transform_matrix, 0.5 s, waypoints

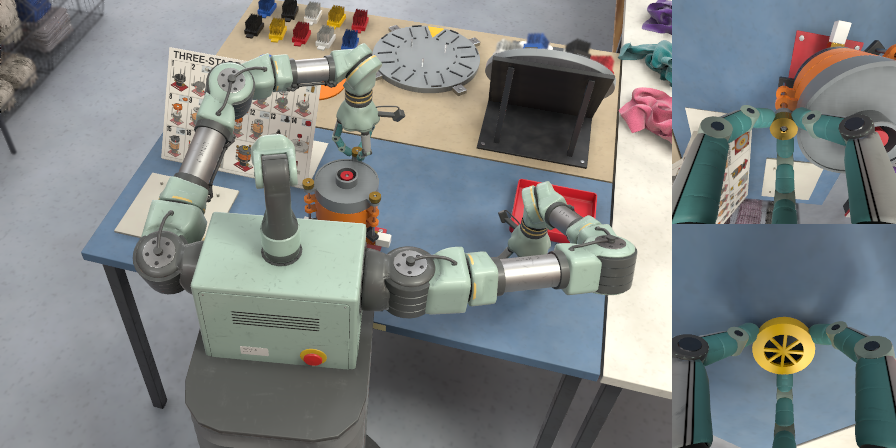R 383 -495 814, 0 0 -100, 18 -98 0, 52, tips 0 -34 145, 29 18 145, -29 18 145. L 519 -91 1037, 0 0 -100, -87 -48 0, 19, tips 0 17 145, 14 -10 145, -16 -8 145. Base. Camera -789 -188 2211, 67 8 -74, 11 -99 0
right matrix: 0.984 0.178 0.003 0.383 0.178 -0.984 0.003 -0.495 0.004 -0.002 -1.000 0.814; gripper: 0.052; thumb: 0.000 -0.034 0.145; index: 0.029 0.018 0.145; middle: -0.029 0.018 0.145
left matrix: 0.485 -0.875 0.004 0.519 -0.875 -0.485 0.000 -0.091 0.002 -0.003 -1.000 1.037; gripper: 0.019; thumb: 0.000 0.017 0.145; index: 0.014 -0.010 0.145; middle: -0.016 -0.008 0.145
base: 0.000 0.000 0.000

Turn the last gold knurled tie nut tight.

right matrix: 0.984 0.177 -0.002 0.383 0.177 -0.984 -0.002 -0.495 -0.002 0.001 -1.000 0.815; gripper: 0.038; thumb: 0.001 -0.017 0.140; index: 0.002 0.002 0.132; middle: -0.004 0.007 0.135
left matrix: 0.372 -0.928 0.002 0.519 -0.928 -0.372 0.000 -0.090 0.001 -0.002 -1.000 1.038; gripper: 0.015; thumb: -0.001 -0.007 0.131; index: -0.012 0.018 0.119; middle: 0.020 -0.002 0.122
